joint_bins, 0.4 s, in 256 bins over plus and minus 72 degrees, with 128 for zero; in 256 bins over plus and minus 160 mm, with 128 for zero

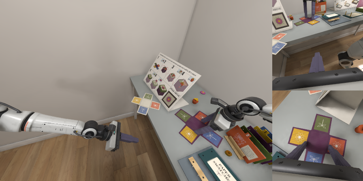R joints 93 68 -116 100 -87 53 -21, 472 -339 796, 17 20 -97, 77 -64 0, 96. L joints 70 52 -117 115 -98 7 -27, 357 39 757, 15 -77 -62, -98 -19 0, 0. Torso joints 337. Base. Camera 153 11 1314, 75 10 -65, 13 -99 0

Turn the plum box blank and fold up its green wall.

125 123 132 127 136 131 98 193 128 128 128 128 128 128 128 0 128 128 128 128
